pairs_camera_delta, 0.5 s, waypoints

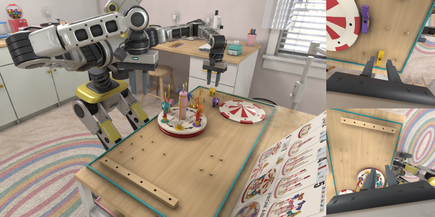R -73 -58 678, -1 87 49, -98 -11 18, 26. L 256 -131 1127, 0 87 50, -81 -29 51, 34. Base. Camera 527, 0 -87 -50

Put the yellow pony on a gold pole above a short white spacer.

R: position x=+0 y=+0 z=+0 | L: position x=+1 y=+29 z=+18 rotation rx=+0.1 ry=+0.0 rz=+0.1 | base forward=+0 left=+0 turn_left=+0.0
